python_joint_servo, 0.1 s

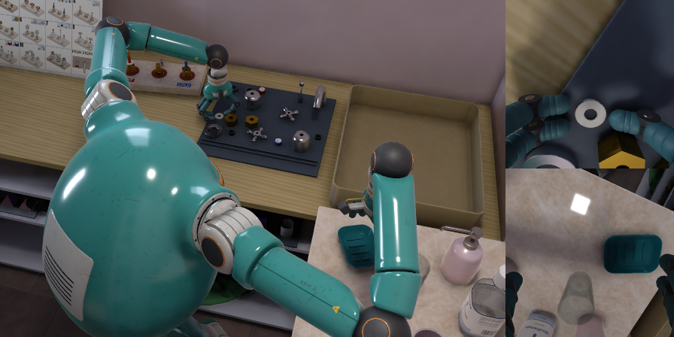R joints 10 95 42 127 -67 111 166, 303 -382 254, 0 1 -100, 50 87 0, 126, tips 0 -75 146, 12 74 147, -12 74 147. L joints 76 81 -69 104 -94 73 17, 472 345 7, 0 0 -100, 91 -41 0, 32, tips 0 25 129, 12 -24 131, -12 -24 131. Torso joints 423. Base. Camera -335 -725 1187, 46 51 -73, 75 -66 1
right.servo_j([0.173, 1.651, 0.740, 2.216, -1.170, 1.945, 2.901])
right.gripper.move(0.126)
right.move_thumb(0.000, -0.075, 0.146)
right.move_index(0.012, 0.074, 0.147)
right.move_middle(-0.012, 0.074, 0.147)
left.servo_j([1.330, 1.417, -1.203, 1.811, -1.641, 1.270, 0.305])
left.gripper.move(0.032)
left.move_thumb(0.000, 0.025, 0.129)
left.move_index(0.012, -0.024, 0.131)
left.move_middle(-0.012, -0.024, 0.131)
torso.move(0.423)
base.move(0.000, 0.000, 0.000)

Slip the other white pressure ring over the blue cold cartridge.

left.gripper.move(0.022)
left.move_thumb(0.000, 0.019, 0.129)
left.move_index(0.012, -0.019, 0.131)
left.move_middle(-0.012, -0.019, 0.131)
